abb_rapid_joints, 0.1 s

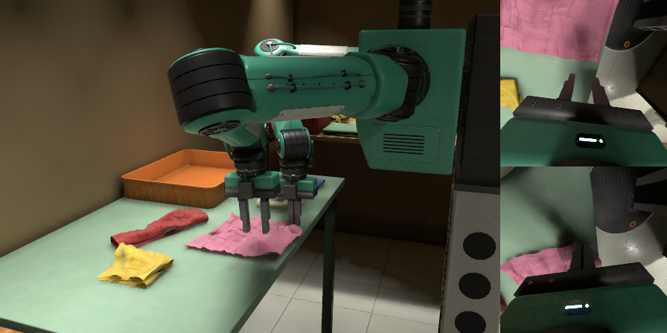R joints 95 1 -124 121 -103 58 32, 313 35 20, -3 0 -100, -100 0 3, 2. L joints 98 63 -122 141 77 -73 -12, 335 263 89, -9 1 -100, -100 -1 9, 34. Torso joints 643. Base. Camera -22 1191 489, 36 -90 -26, -93 -37 -1
T_ROB_R: MoveAbsJ [94.9,1.0,-124.0,121.2,-102.9,57.5,32.0], vmax, fine, tool0;
T_ROB_R: g_MoveTo 2.0;
T_ROB_L: MoveAbsJ [98.4,63.3,-122.3,140.7,77.4,-73.0,-11.9], vmax, fine, tool0;
T_ROB_L: g_MoveTo 33.6;
Set_torso [642.8];
Set_base [0.0,0.0,0.0];

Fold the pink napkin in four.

T_ROB_R: g_MoveTo 3.5;
T_ROB_L: MoveAbsJ [97.1,62.4,-122.7,141.4,75.0,-72.3,-10.2], vmax, fine, tool0;
